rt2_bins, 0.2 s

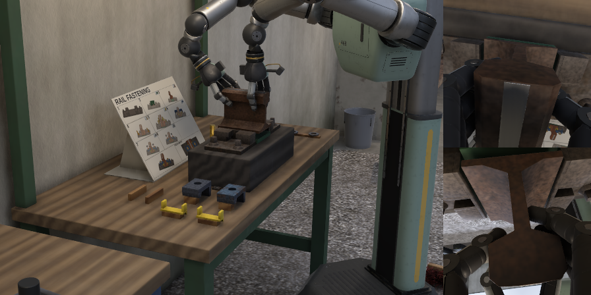R 515 -138 235, -51 40 -77, -67 -74 7, 28, tips 0 -20 142, 23 18 144, 0 26 146, -23 39 147. L 449 -76 234, -6 -1 -100, 67 74 -5, 29, tips 0 25 143, 23 -22 145, 0 -22 146, -23 -22 145. Base. Camera 1289 1908 752, -32 -90 -30, -94 34 0

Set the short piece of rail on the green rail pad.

0 129 128 118 128 128 128 229 128 128 128 128 128 128 128 128 128 128 128 128 128 128 118 128 128 128 227 128 128 128 128 128 128 128 128 128 128 128 128 128 128 128
